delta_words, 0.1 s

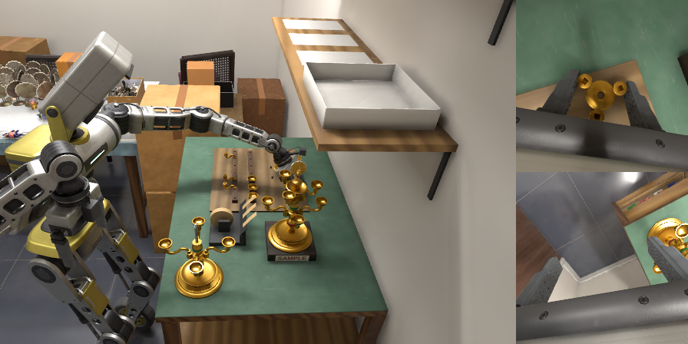R -341 618 582, 0 100 0, 21 0 98, 110. L 209 911 1169, 56 78 -27, -44 0 -90, 58. Base. Camera 966, 3 58 81, 100 -5 0

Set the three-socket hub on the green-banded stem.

R left 1 L left 25 up 41 near 13 cw 4 close 10 B500500500
